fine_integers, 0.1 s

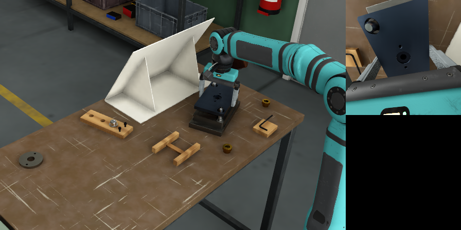R 586 -274 898, 0 0 -100, 98 18 0, 110. Camera -39 1036 1831, 43 -70 -58, -83 -56 6
58639,-27433,89786,20110,24112,21,10993

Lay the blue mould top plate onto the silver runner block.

58537,-27479,89343,20109,24114,16,9994
